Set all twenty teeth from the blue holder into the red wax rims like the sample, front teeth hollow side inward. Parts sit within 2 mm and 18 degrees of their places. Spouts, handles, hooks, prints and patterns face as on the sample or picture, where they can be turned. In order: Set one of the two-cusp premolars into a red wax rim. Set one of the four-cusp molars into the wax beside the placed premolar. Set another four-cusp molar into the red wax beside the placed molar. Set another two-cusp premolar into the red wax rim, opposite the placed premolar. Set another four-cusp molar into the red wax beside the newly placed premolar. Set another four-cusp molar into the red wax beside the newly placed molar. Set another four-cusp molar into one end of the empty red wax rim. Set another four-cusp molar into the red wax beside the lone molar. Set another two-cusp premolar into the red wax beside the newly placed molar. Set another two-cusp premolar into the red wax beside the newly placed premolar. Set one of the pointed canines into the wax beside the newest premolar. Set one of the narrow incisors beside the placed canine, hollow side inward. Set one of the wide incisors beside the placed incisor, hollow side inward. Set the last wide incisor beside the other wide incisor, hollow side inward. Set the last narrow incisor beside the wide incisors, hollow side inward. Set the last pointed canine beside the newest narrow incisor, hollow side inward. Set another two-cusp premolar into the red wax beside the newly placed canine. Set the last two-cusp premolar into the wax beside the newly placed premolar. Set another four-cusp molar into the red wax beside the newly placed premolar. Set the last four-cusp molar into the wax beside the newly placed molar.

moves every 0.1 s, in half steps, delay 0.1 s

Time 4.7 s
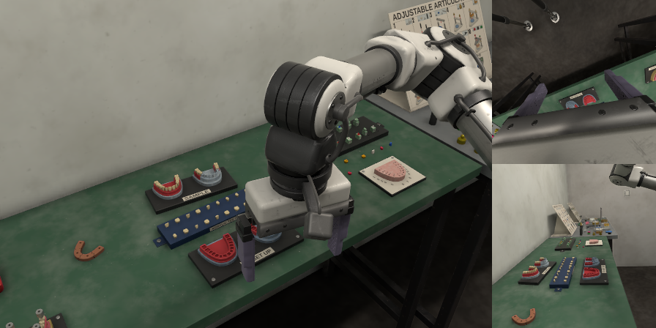C537 R514614352500600500407500464110e572577419

hold
B501502500
B503508500
B506515500
B509523500
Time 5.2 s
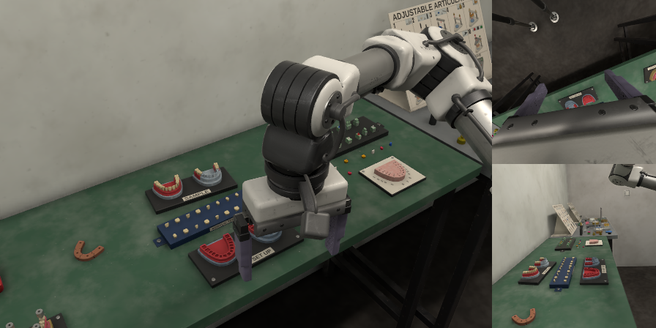C537 R512614352500600500407500464110e571577419

B512530501
B515535501
B516539500
B517541500
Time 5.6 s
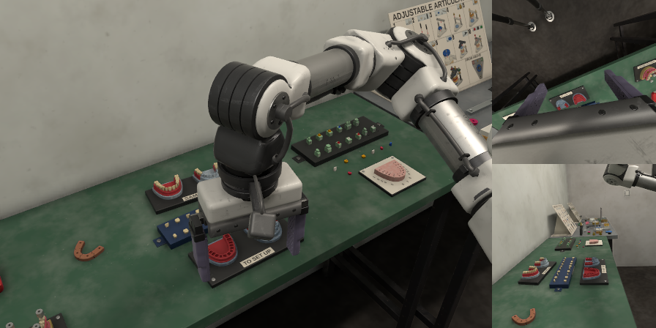C537 R498614353500600500407500464110e558577419

B517541500
B516539501
B515537500
B513533500
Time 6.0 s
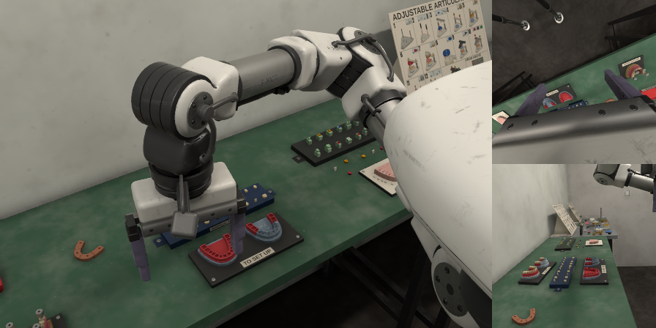C537 R480614353500600500407500464110e540577420

B511527500
B508520501
B505512500
hold
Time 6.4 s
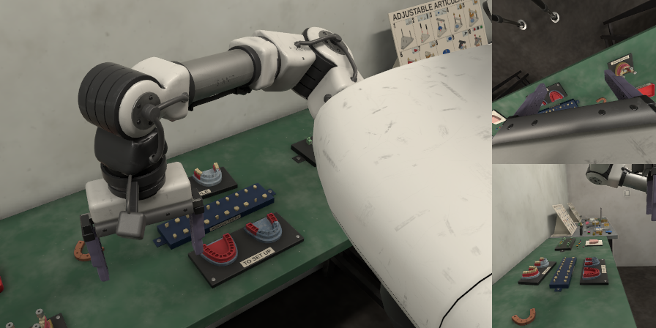C537 R468614353500600500407500464110e527577420

hold
R503500503500502500460 B500500500
R505504518500512500460
R512508537500524500460
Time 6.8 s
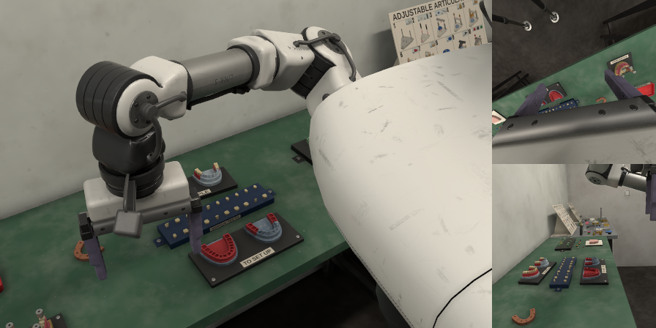C537 R469614354500600500406500465110e526577420

R523510559500530500500
R529512575500532500500
R530516585500532500460
R531518590500532500460
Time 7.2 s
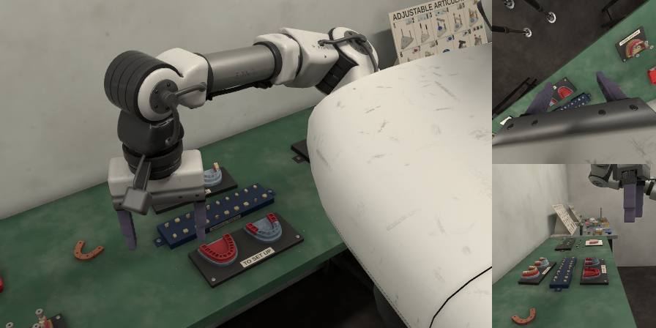C537 R473616367500600500401500486074e537579424

R532518592500530500460e593502510
R532516592500530500463e596486500
R534516593502532499500e588492498
R532516590502532501500e575510499
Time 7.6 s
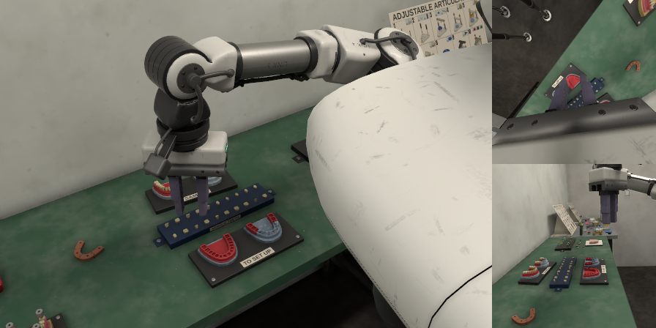C537 R479620386500600499400500508017e556580427

R532518592500530500500e569518499
R532516592500530500500e563518497
R534516593501532498500
R532518590500532500500
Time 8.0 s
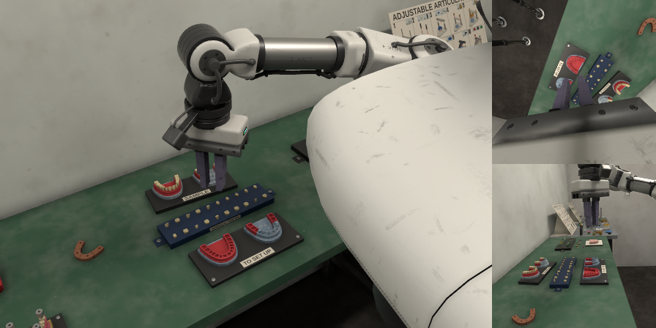C537 R486623405500600499405500530016e571583427

R532518592502532501500
R532518592502530501500
R532516590500530500500
R532518590500530500500
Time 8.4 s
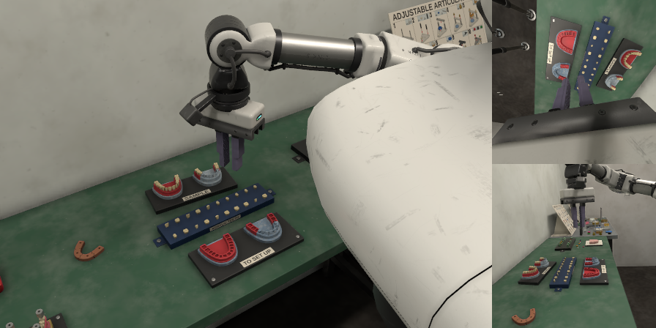C537 R493627424500600500414500551016e581586425

R532516592501532498500
R532516590502532499500
R528514579502530501500
R523512565502530501500
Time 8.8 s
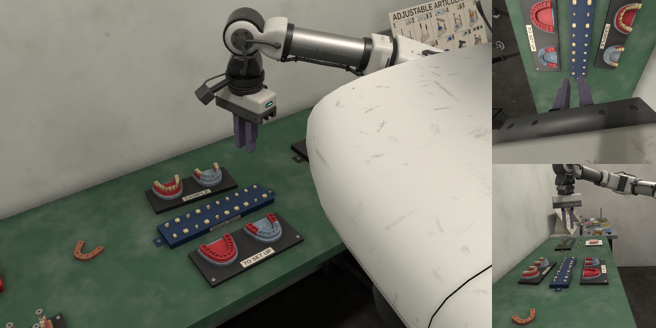C537 R499631443500600500428500569016e586588424

R516508546500532500500
R510506530501530498500
R504502514502518501500
R501500504502506501500
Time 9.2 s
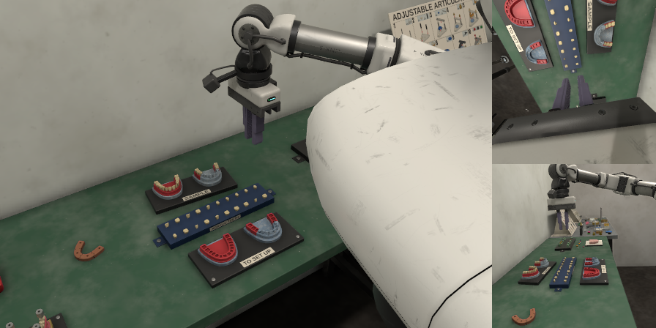C537 R502632452500600500444500583016e588589424

hold
hold
R499504498
R499516498e500516500
R500532500e500534500
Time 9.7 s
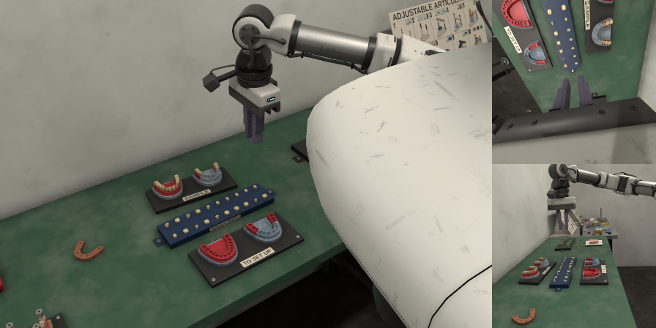C537 R502632452500600500444500583016e588589424

R499546502e500546500
R500554500e500550500
R500556500e500552500
R500552500e500550500
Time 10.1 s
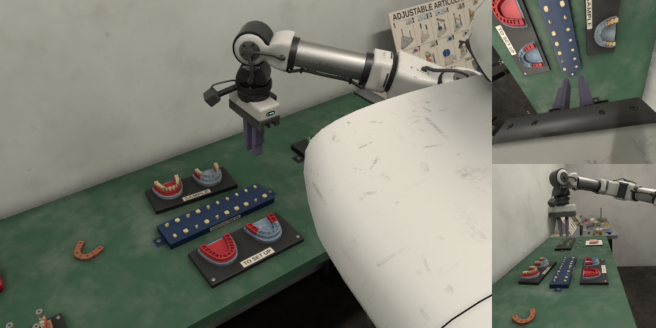C537 R502641452500600500444500583016e588597424

R500548500e500548500
R500546500e500546500
R500544500e500544500
R500538500e500542500
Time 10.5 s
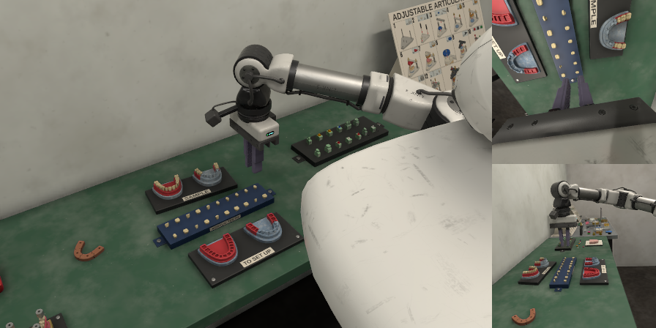C537 R502652452500600500444500583016e588607424

R500528500e498536499
R500514500
hold
hold
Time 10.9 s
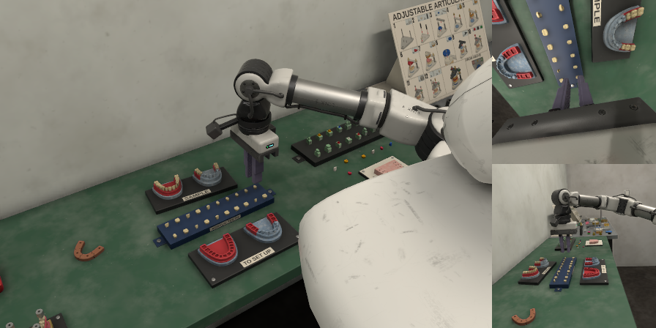C537 R502658452500600500444500583016e588615424

hold
hold
R503502503
R506504508
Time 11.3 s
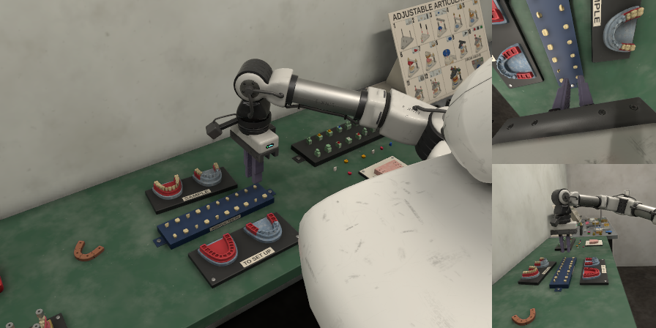C537 R502658452500600500444500583016e588614424

R509510513
R509516513
R509520511
R507524510
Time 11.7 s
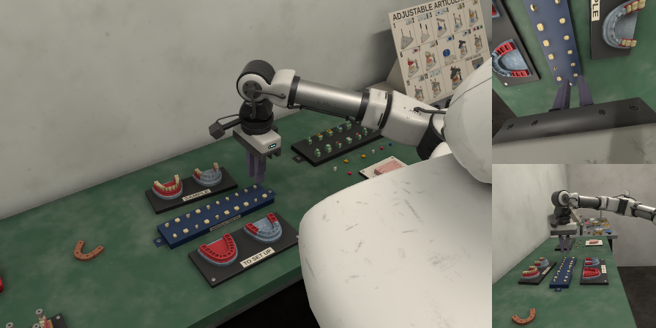C537 R504660454500600500444500583016e589615424

R504524507
R503522503
R502516501
R500512500
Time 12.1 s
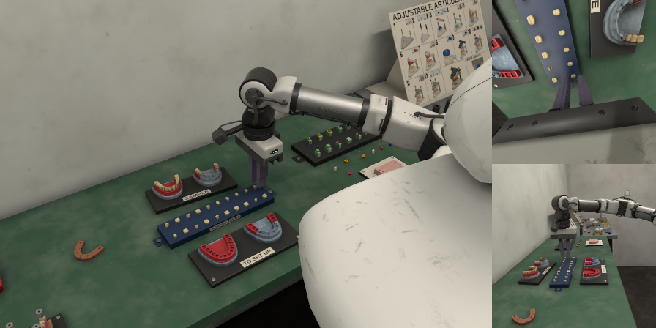C537 R505664455500600500444500583016e590618424

hold
hold
hold
hold
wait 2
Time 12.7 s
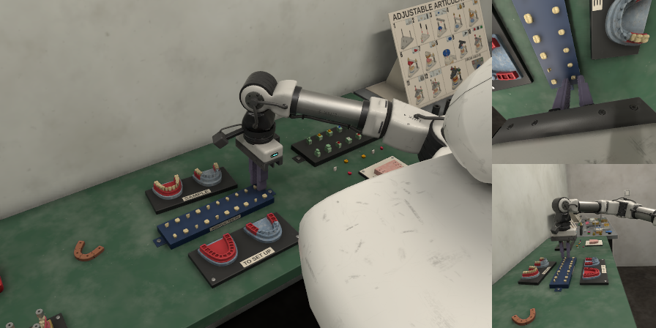C537 R505666455500600500444500583016e590618424

hold
R500504500
R500508500
R500512500
R500510500
R500510500
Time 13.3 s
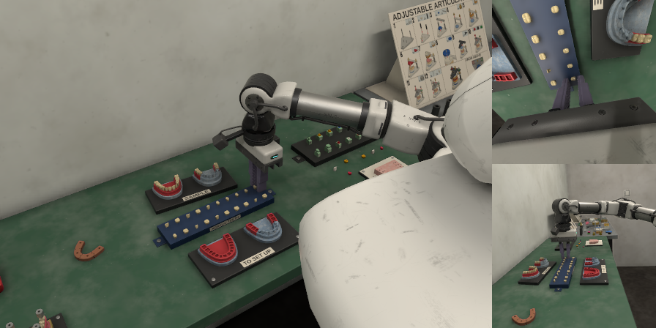C537 R505667455500600500444500583016e590619424

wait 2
R500502500
R500498500
R500496500500502500500
hold
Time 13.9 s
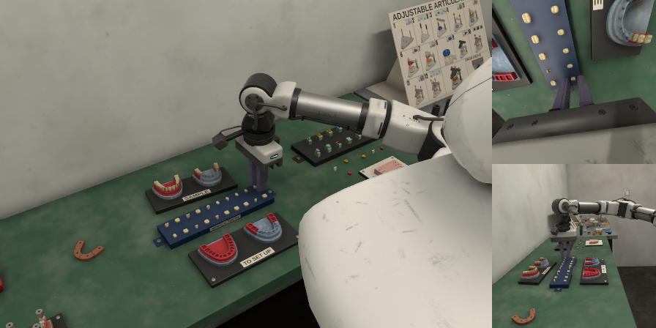C537 R505667455500600500444500583016e590619424

R500498500500500500500
hold
hold
R498500499
hold
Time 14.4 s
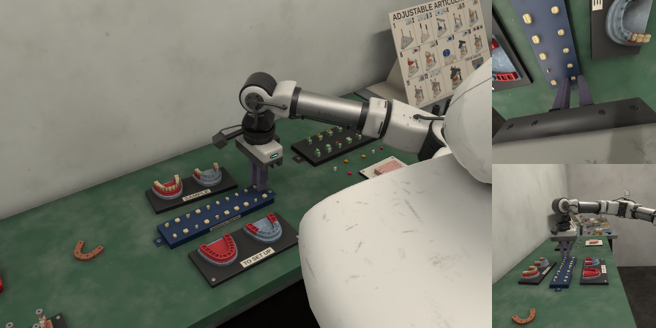C537 R505666455500600500445500583016e590619424

hold
hold
R499500502500500500484
hold
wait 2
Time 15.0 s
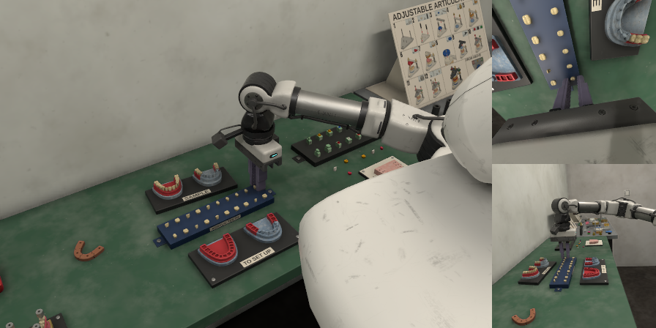C537 R504666455500600500445500583008e589619424

R501502498
hold
R501498498
R501490498
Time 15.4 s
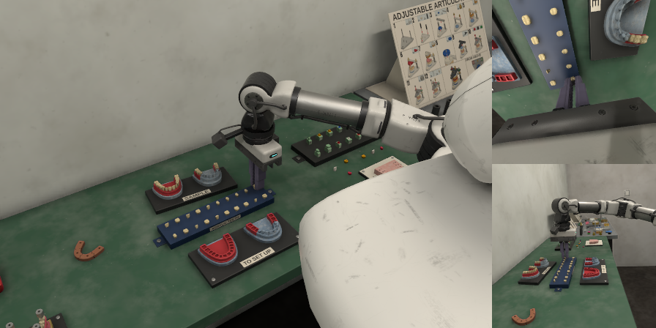C537 R504666456500600501445499583007e589619424

R501480496498494499500
R502466494500482500500
R503458488500470500500
R505470483500466500500
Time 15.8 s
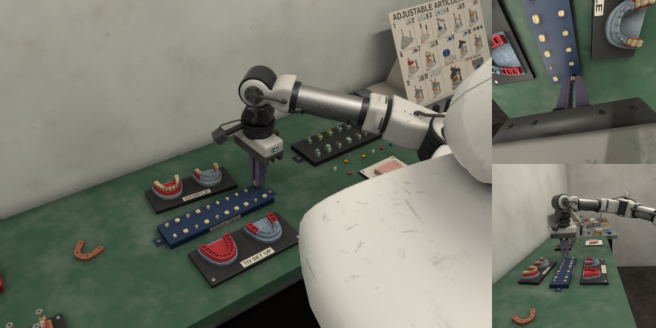C537 R505662455500600500438500579007e589617424

R507480475500464500500
R509488469500464500500
R510494465498462499500
R510498463498462499500e516480488
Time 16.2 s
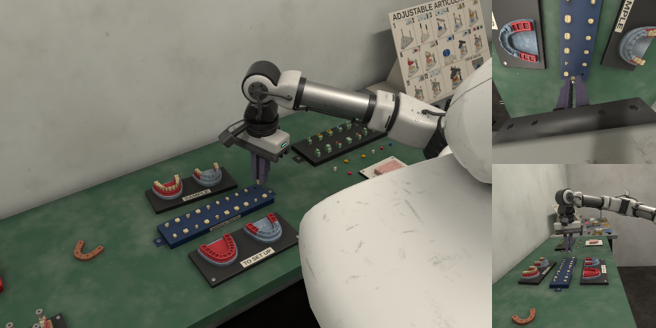C537 R506658449500600500420500560007e591616423

R511498462500464500500e519474485
R509498461500464500500e518488488
R508500463500464500500
R510502463498462499500
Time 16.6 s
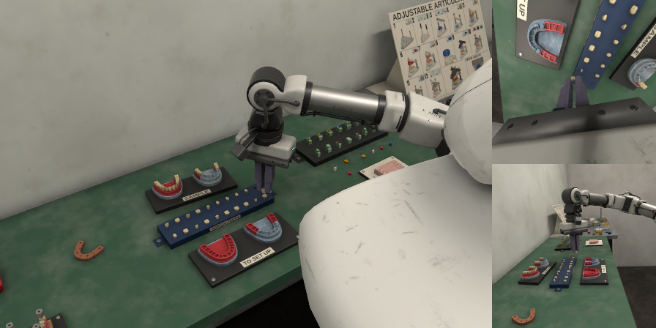C537 R508657441500600500407500536007e595613420

R510500463500462500500
R510502463500464500500
R508502463500464500500
R508502463498464499500
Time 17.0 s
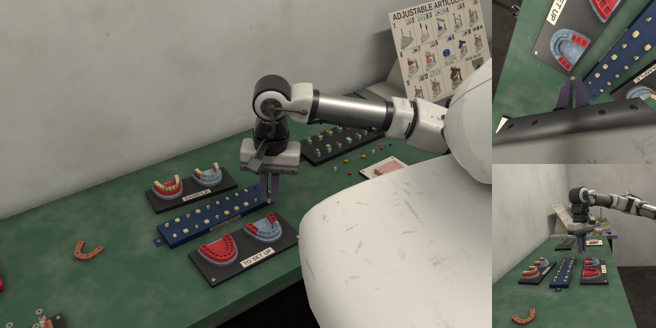C537 R510658434500600500401500510007e599615419

R509502467498464499500e512500493
R508504471498462499500e512482489
R506506479500464500500e507480490
R502510484500468500500
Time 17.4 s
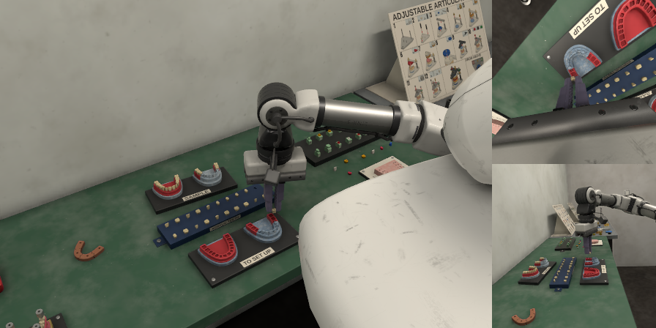C537 R512658427500600500401500483007e601614417

R502512492500476500500
hold
hold
hold
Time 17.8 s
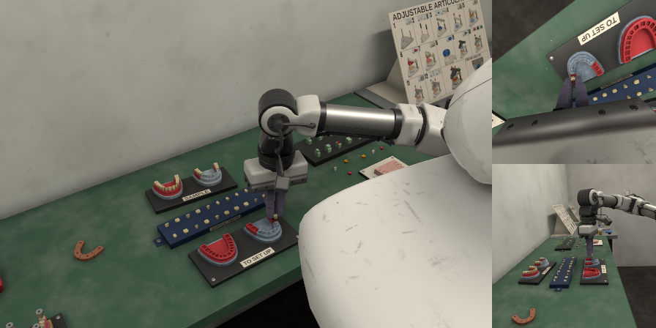C537 R512660426500600500405500470007e602615417

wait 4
R500506500
R498512501
R498514501
R499512502
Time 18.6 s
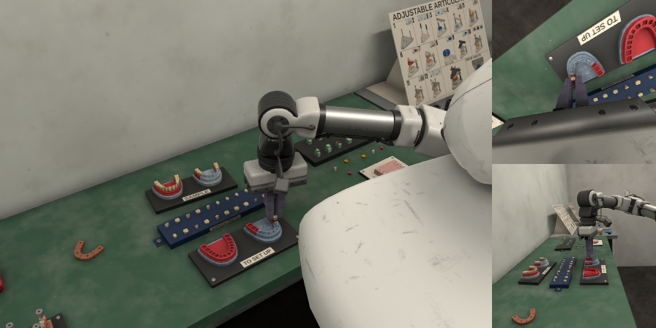C537 R512662426500600500405500470007e602615417

R500510500
R500510500
R500514500
R500518500
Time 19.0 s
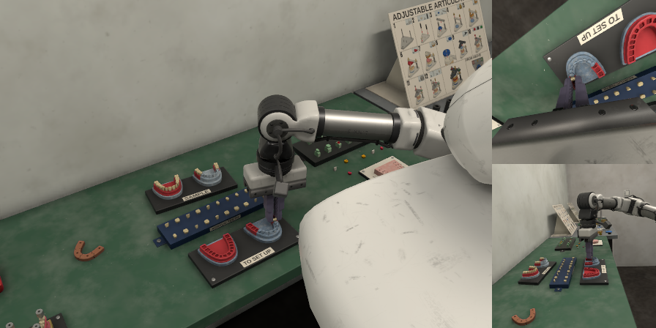C537 R512663426500600500405500470007e602616417

R500518500
hold
hold
R500510500
R500502500500500500510
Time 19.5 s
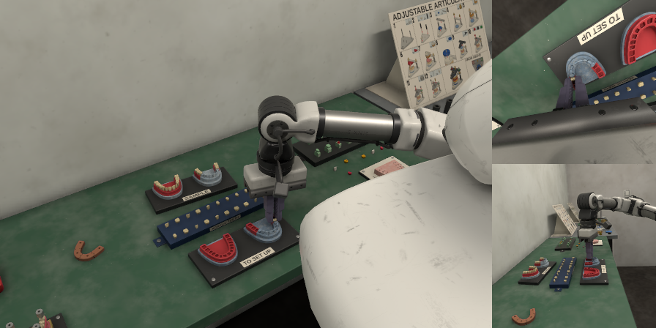C537 R512664426500600500405500470007e602617417

R500500500500500500509
hold
hold
hold
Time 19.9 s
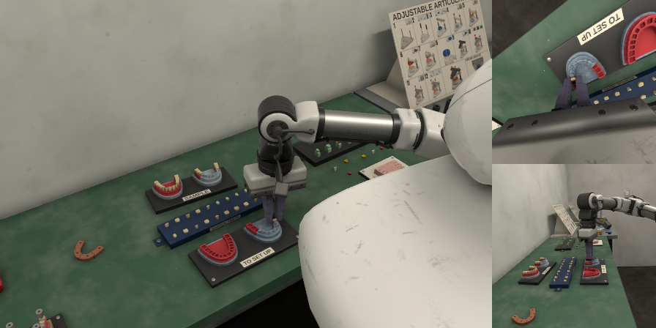C537 R512664426500600500405500470016e602617417

hold
R500498500
R500490500
R500480500
R498474501500512500500
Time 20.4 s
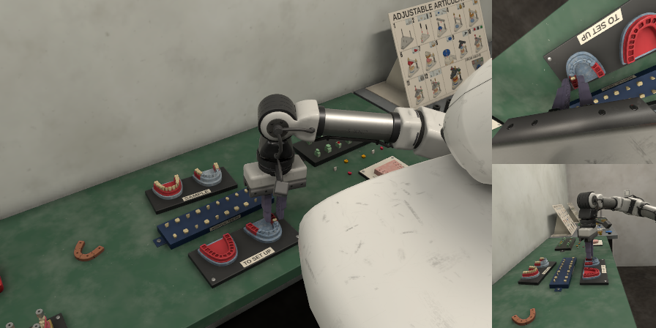C537 R512662426500600500405500470016e602616417

R497476503500524500500
R494484507500532500500
R491492510500536500500
R487498515500538500500
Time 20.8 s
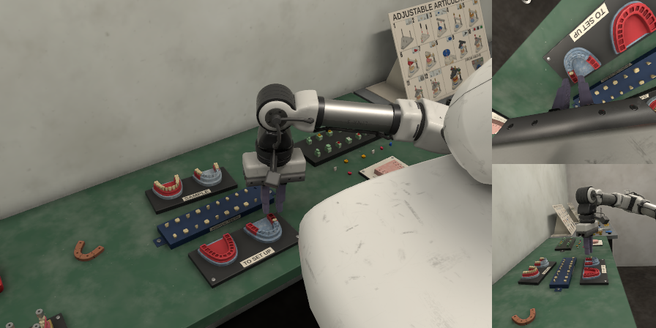C537 R511658427500600500401500487016e601613417

R485498516500536500500
R484498518500536500500
R484498518500538500500
R484498518500538500500
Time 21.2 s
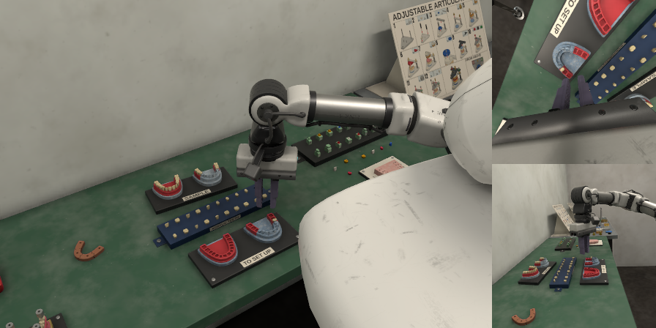C537 R508658431500600500401500514016e598610418

R484498518500536500500
R484500518500536500500
R484502518500536500500
R484502518500536500500
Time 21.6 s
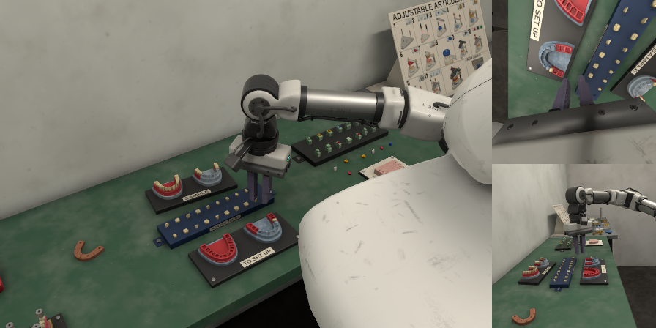C537 R505657434500600499408500540016e595607419

R484502518500536500500
R484504518500538500500
R484506518500538500500
R487512517500536500500
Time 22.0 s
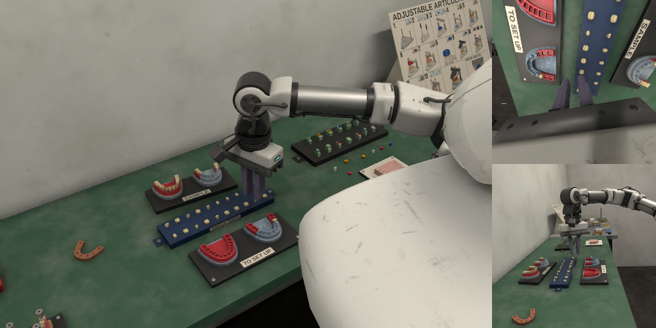C537 R501658438500600499422501563016e591605420

R490518514500536500500
R491524508502534501500
R495526505502530501500
R498524501500518500500
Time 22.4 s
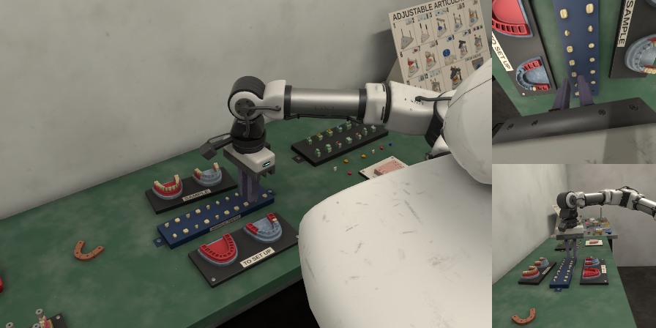C537 R499662441500600500440500580016e588604421

R500522500
R500516500
R500510500
hold
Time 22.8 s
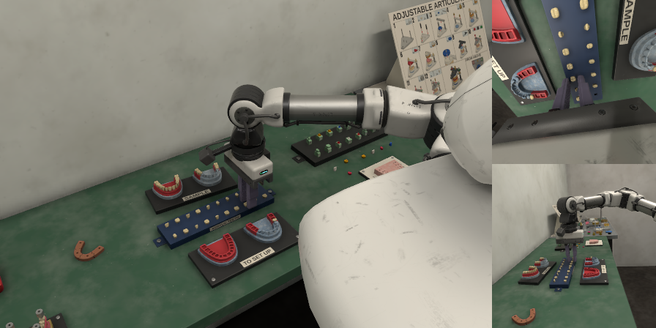C537 R499666441500600499445501583016e588606421

R500502500
hold
hold
R500500500500500500484
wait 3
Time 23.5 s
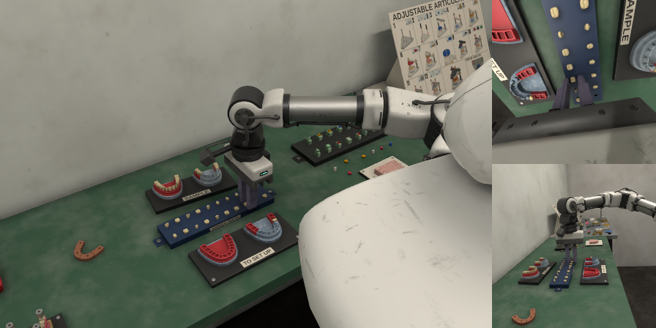C537 R499666441500600499445501583010e588606421

hold
hold
R500496500
R500488500
R501480498500494500500
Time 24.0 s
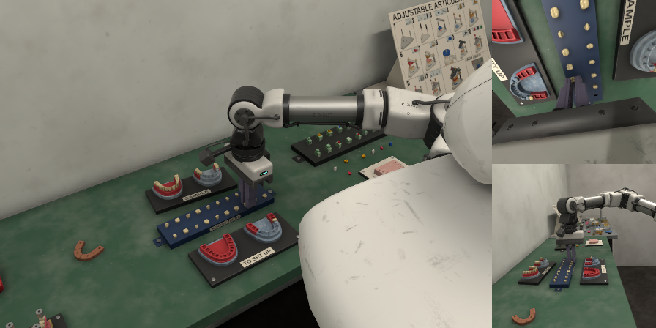C537 R499666441500600499445501583007e588606421

R502472499500482500500
R505470495500470500500
R508470494500464500500
R510478488500462500500
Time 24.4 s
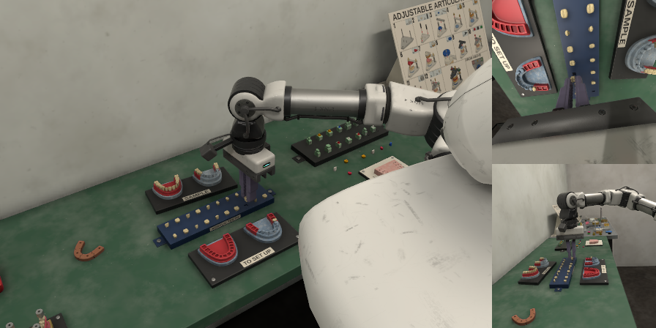C537 R500661440500600499436500576007e589605421

R512488487500460500500
R515494484500460500500
R515498484500462500500
R515498484500462500500
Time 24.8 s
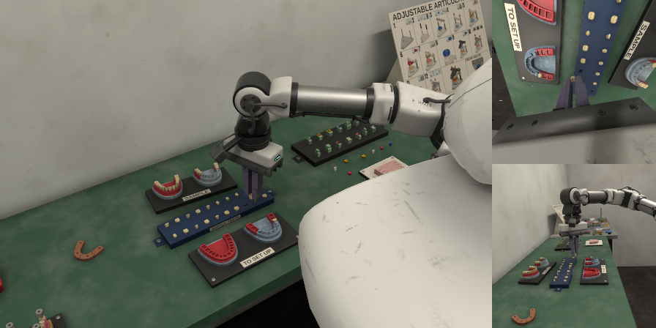C537 R502658438500600500417500555007e591606420

R515498484500460500500
R515500484500460500500
R515500484500462500500
R515500484500462500500
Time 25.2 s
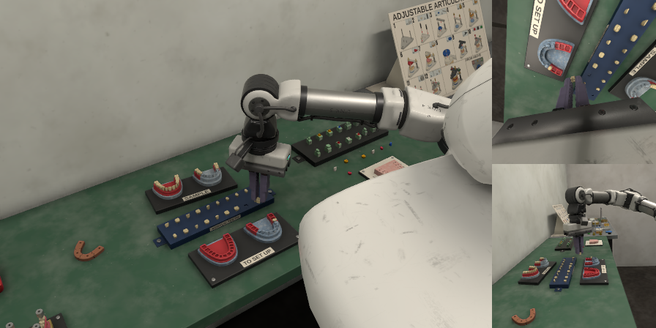C537 R505657434500600500404500530007e595608419

R515502484498460499500
R515504484498460499500
R515504484501462498500
R515502485500462500500
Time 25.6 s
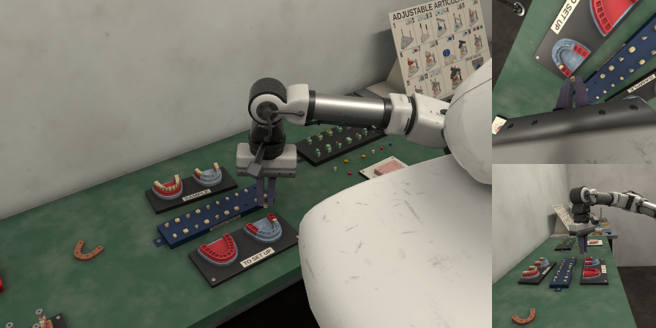C537 R509658431500600499400500502007e598611418

R512504487500460500500
R509506490500462500500
R504510493500466500500
R503510497500476500500
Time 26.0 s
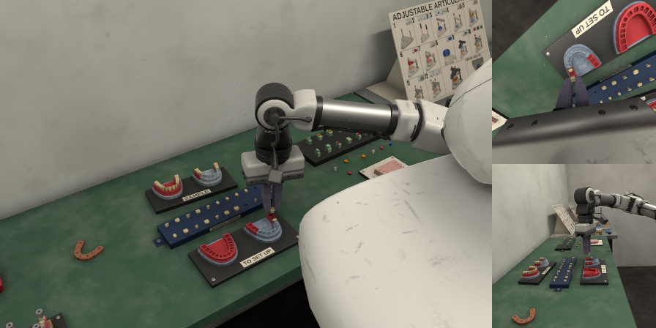C537 R511659428500600500403500474007e600614418

hold
hold
R500500500500500500500
hold
hold
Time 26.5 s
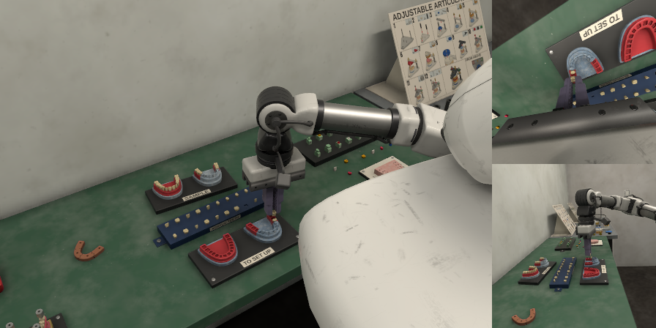C537 R512660428500600500407500463007e601616418

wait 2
R500508500
R500514500
R500516500
R500512500
